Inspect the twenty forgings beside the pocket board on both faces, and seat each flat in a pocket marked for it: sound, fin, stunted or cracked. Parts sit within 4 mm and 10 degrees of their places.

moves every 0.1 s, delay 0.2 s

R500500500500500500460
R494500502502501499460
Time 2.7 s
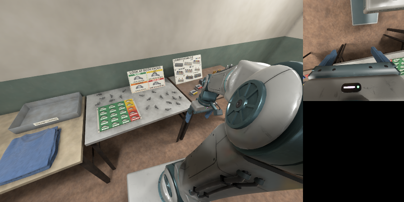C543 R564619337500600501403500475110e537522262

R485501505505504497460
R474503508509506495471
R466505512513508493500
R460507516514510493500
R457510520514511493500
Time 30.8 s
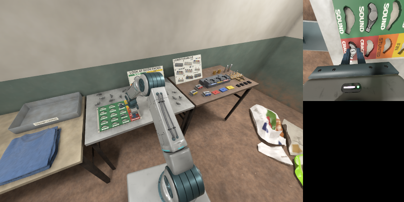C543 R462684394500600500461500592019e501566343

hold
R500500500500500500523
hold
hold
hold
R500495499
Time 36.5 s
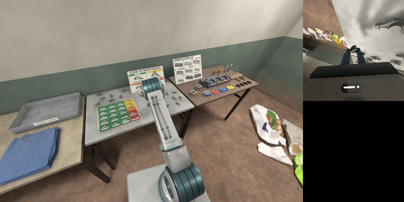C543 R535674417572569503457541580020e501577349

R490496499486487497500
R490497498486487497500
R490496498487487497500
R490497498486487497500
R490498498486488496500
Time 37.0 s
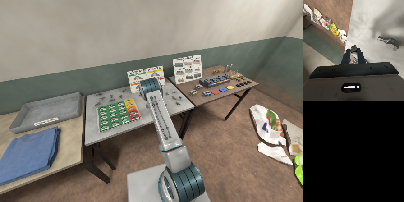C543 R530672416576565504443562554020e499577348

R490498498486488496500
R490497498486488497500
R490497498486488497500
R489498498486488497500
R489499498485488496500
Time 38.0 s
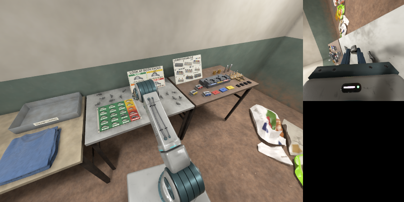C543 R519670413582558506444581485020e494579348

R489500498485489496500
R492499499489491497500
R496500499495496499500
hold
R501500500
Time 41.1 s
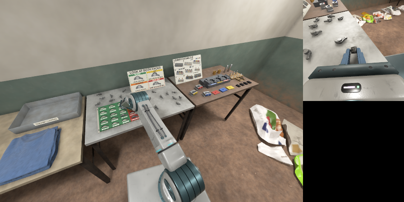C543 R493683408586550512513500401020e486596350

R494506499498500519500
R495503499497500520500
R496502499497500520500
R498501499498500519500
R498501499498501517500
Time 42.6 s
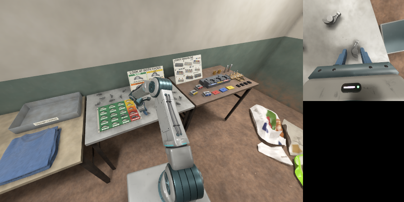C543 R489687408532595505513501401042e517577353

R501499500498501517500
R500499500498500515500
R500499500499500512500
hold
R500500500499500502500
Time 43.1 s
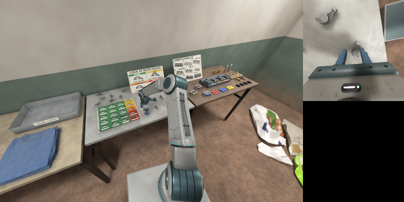C543 R490687408503600501512501401042e533575353

hold
R500500500500500500500
R501500500500500500460
R500500500500500500460
R500500500500500500472
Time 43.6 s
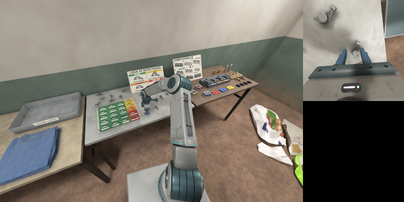C543 R490687408500600501512501401041e534575353

hold
R500499500
R500494500
R499486499
R491478495500497500500e500489494
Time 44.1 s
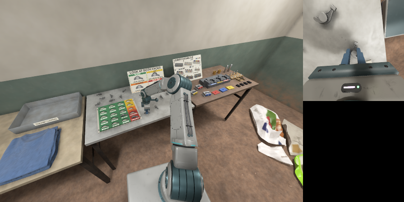C543 R490686408500600500512500401019e534575353

R480474490500495500500e495487493
R468478486500494500500e487488494
R460486482499493500500
R457492480499492500500
R456494479500492500500
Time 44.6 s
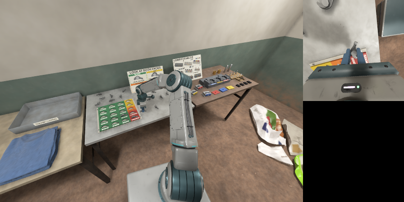C543 R477675402500600500521500402019e530569350

R456496479500493500500
R456499479500493500500
R456503479500493500500
R459507479500492501500
R468512484500493501500
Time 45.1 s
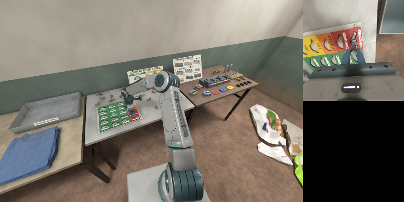C543 R453674391500600500535500406019e515569348

R479515490500495500500e486513504
R490514495500497500500
R497510498
R500505500
hold
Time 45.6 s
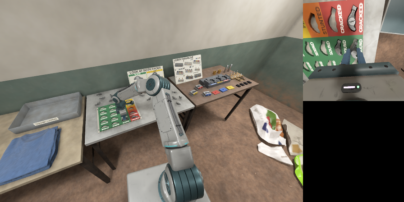C543 R443681385500600500542500409019e508574350

hold
hold
R501504500500504500500
R501509501500507500500
R500509500500505500500
R500506500
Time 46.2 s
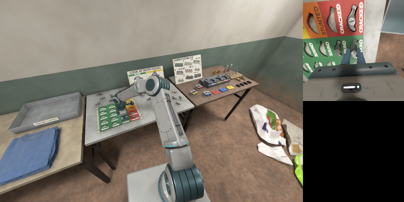C543 R443683386500600500539500408019e507575350

hold
hold
hold
R500500500500500500523
hold
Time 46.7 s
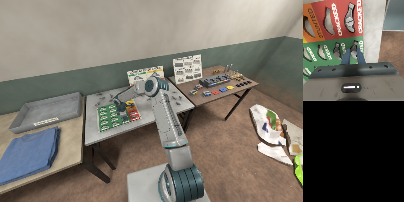C543 R443685386500600500536500407019e507576350

hold
hold
R500494500
R500484500
R501476499
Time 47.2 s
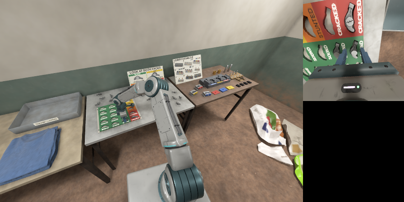C543 R443684386500600500536500407042e507576350

R501473499
R500478500
R499489500
hold
hold
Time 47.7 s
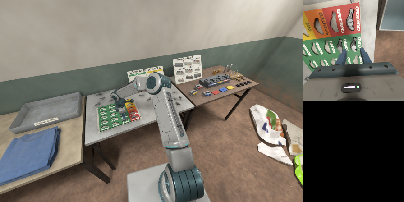C543 R443673386499600500536500407042e509569348

R500500500
R500495500e502496501
R500487500e502488501
R501481500e501482501
R500482500e500482500
R500489500e499488500
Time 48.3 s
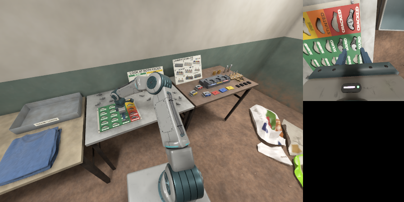C543 R443673385499600500536500407042e509569348

hold
hold
hold
hold
hold
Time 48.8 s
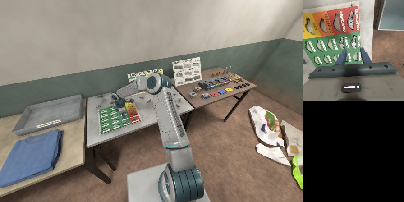C543 R443673386500600500536500407042e509570348

B502500501
B509500503
B520500506
B532500510
B542500513
B550501516
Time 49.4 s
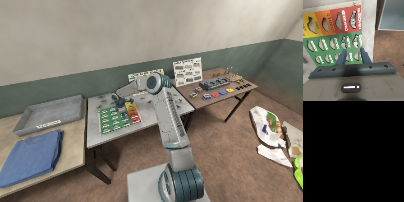C543 R443673386499600500536500407042e508570350

B557501518
B563501519
B566501518
B566501520
B565501520
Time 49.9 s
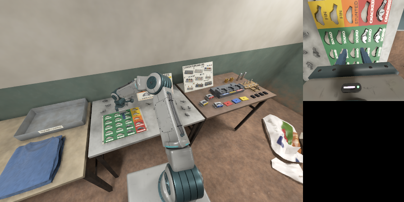C543 R443673386499600500536500407042e507570351

B562501519
B558501517
B551501515
B542501513
B532501509
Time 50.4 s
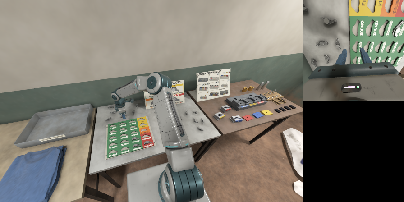C543 R443673385500600500536500407042e508570350

B522500505
B511500501
hold
hold
hold
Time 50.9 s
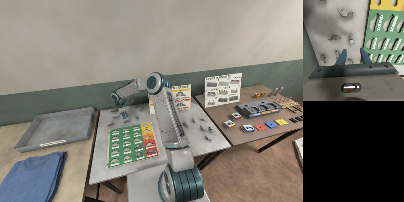C543 R443673385500600500536500407042e509570347

hold
hold
hold
R501509503500499500500
R502520505500498500500
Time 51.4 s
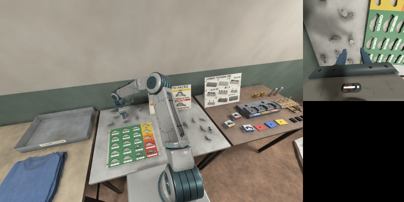C543 R443673386499600500536500407042e509570348

R502527507500498500500
R502527507500498500500
R502521504
R501515501501499500500
R500507500
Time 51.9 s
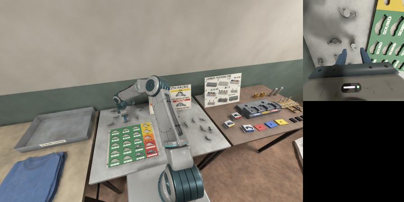C543 R444684388500600500539500408042e507578351

R500502500
hold
hold
hold
R501505500500499500500
R501511500500497500500
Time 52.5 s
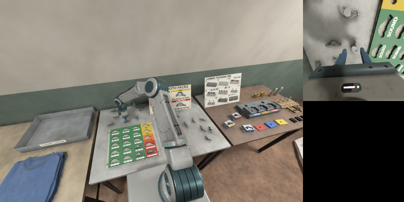C543 R444687389500600501540501408042e507579352

R501514501
R501514501500499499500
R500511500
R500507499500500500500
R500504500
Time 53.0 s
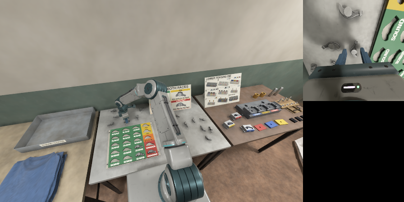C543 R445694389501600500542500409042e505583353

hold
R500500500
hold
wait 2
R500500500500500500460
R500500500500500500460
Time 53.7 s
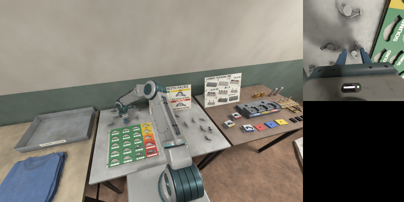C543 R445695389500600500542500409042e505583353

R500500500500500500469
hold
R500495500
R500487500
R500478497496500500500
R501470492490500499500
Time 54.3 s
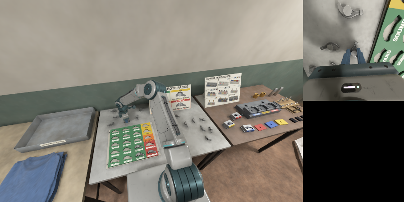C543 R445693389500600500542500409019e506582353

R502463486486501499500
R502459478483501499500e515495501
R503457470481501500500
R504456466481502501500
R504455464481502500500
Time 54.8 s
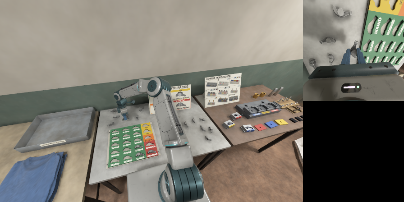C543 R445675381501598478541480411019e512578353

R504455462482502500500
R504457461482501500500
R505457460481501500500
R505457460481501499500
R505458460481500498500
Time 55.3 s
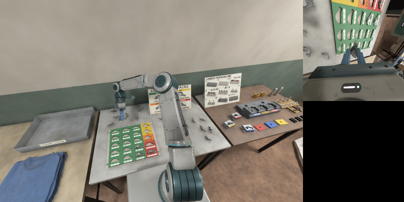C543 R447651361499585448539452421019e519570350

R506459459481500498500
R507459459481499498500e511495498
R507459459480499497500
R507460461480498497500
R507461462481497497500
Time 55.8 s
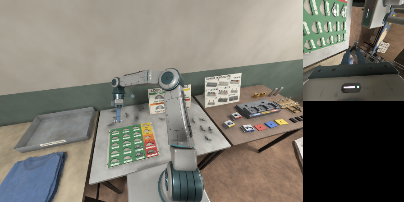C543 R451629339502563422537427442019e525565347

R508462463481497496500
R509462463481497496500
R509462464481497496500
R509462465482496495500
R509461466482496495500
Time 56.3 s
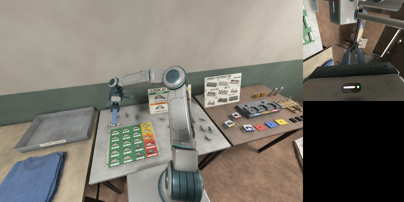C543 R455608319509532406534410473019e529562345

R509461467482496495500
R509460468482496495500
R509462470482496496500e505497497
R508465472484496496500e509505504
R508470477487497496500e509509507
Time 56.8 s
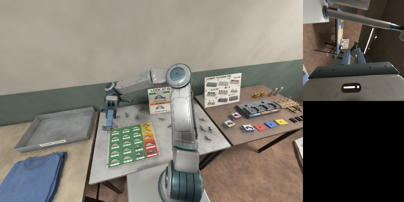C543 R460587300518499402526404506019e531558342

R506477483490498497500e508509506
R503486489493499499500e505508505
R501494496e502505503
Re501502502
hold
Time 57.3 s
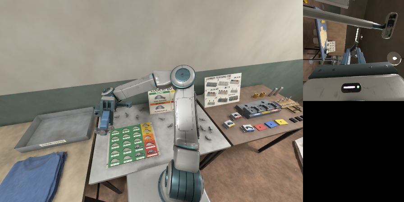C543 R463574291522479405521406525019e534562345

hold
R501509502504499500500
R502519504509499500500
R502528505514500501500
R502535506517500501500
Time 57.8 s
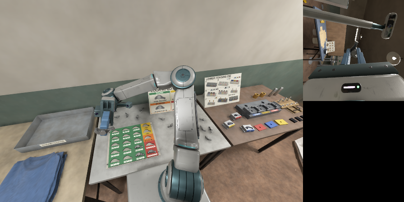C543 R463577291523483404521405522019e534562345

R502538508518500501500
R502539508519500502500
R502539508519500502500
R502538508519500501500
R501538508518500501500
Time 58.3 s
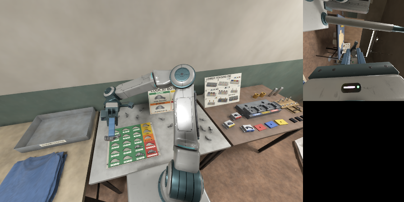C543 R464597295523515404524403491019e534559343

R500538508518500501500
R500539508519501501500
R499538508519501502500
R499538508519500502500
R499538509518501502500
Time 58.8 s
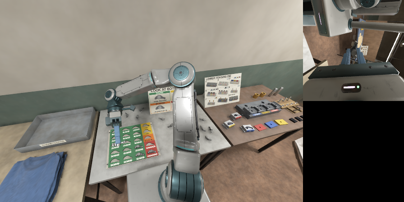C543 R464618300521547414525412459019e531554339

R498539509518501502500
R498539508519501502500
R497538508519501502500e492493492
R497538508518502503500
R497539509518502503500
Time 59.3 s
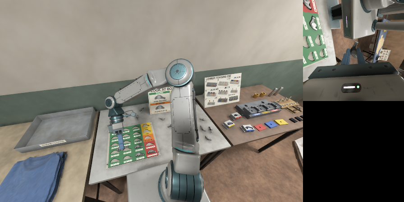C543 R463639304518574435527432431019e527550335

R497539509518502503500
R496539508518502503500
R497539508519502504500
R497539507518502504500
R496538507518502504500
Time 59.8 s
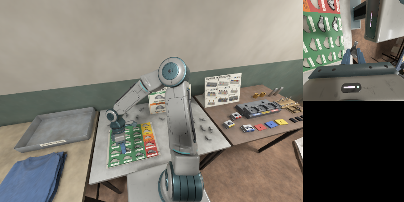C543 R461661309512592462527460412019e518547331

R496539507518502505500
R497538506517503505500
R498533504515503504500
R499526503511502503500
R500517501506501502500
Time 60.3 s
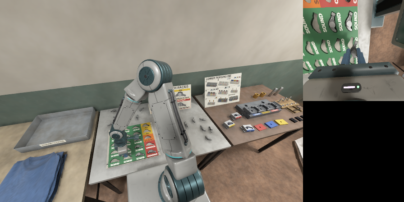C543 R459682313502600493525492403019e495546320

R501511501
R501505501501500500500
hold
hold
R499504500
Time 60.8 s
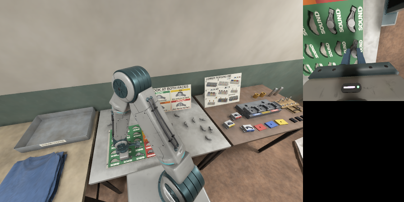C543 R459689313500600501524501403019e486547314

R498509501
R499509501
R500506500
hold
R500501500
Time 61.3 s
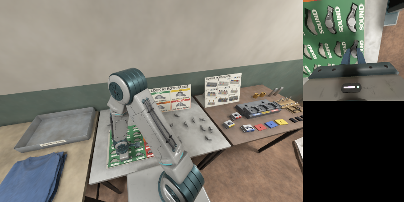C543 R459693314500600501524501403019e482549314

hold
hold
hold
R500500500500500500523
hold
hold
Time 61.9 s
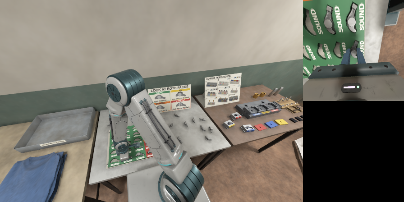C543 R459693313500600501524501403021e481550314

hold
R500495500
R500488500
R494483509500497500500
R483481525500492500500
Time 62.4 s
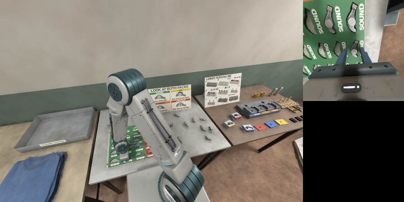C543 R459691313500600501524501403042e484548315

R474483538500489500500
R470489543500489500500
R468494545500489500500e513522532
R468497546500490501500
R469499547500491501500
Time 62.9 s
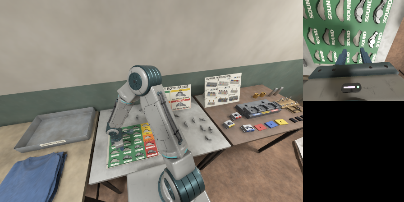C543 R445683333500600501541501409042e496553330

R469500546500491500500
R468501545500491500500
R468502546500491501500
R469502546500490501500
R469503546501490500500
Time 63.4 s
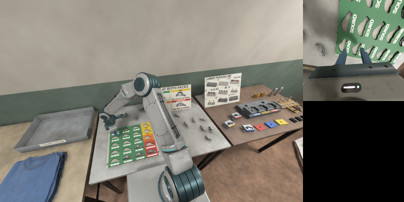C543 R428683358500600500556500417042e495569342

R471505543501491500500
R474507537501491500500
R481507528501492500500
R488507516501493500500
R494506507501495501500
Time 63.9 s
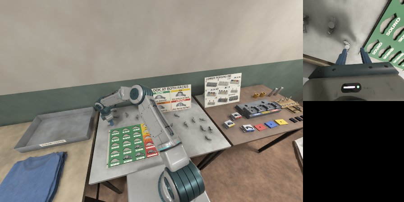C543 R414686379501600500569499428042e486588347

hold
hold
hold
R500505501500498500500
R500511501500496500500
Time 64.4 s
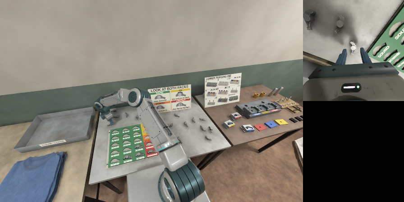C543 R413687381500600500573500431042e485591348

R500514500500496500500
R500513500
R501511500
R501508500
R500504500
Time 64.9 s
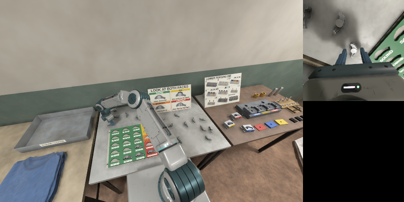C543 R413694381500600500576500435042e484595348

hold
hold
hold
R500499500500500500460
R500499500500500500460
R500500500500500500466
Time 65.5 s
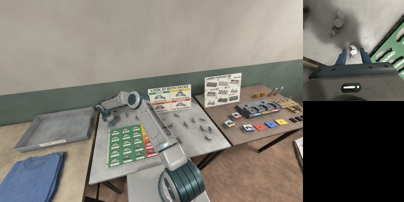C543 R413695381500600500576500435034e484596348

hold
R501495500e503499502
R501487500
R500480498497502499500
R500475494492506498500
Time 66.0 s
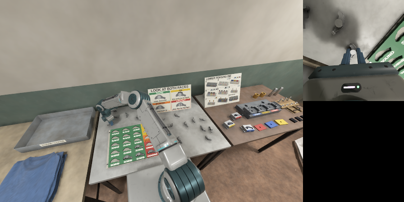C543 R413692381500600500576500435019e485595349

R501474489488509497500
R503474483486510495500
R504475477485511494500
R504474472485511493500
R506474470486510492500
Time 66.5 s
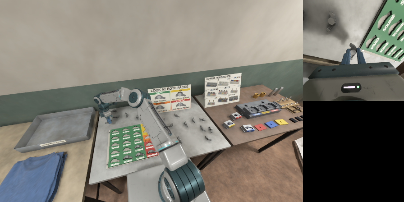C543 R414679373505598479564480425019e485593348

R507473467486510492500
R507472465485510491500
R508472464485510490500
R508472464486509490500e504495501
R508471464486508490500
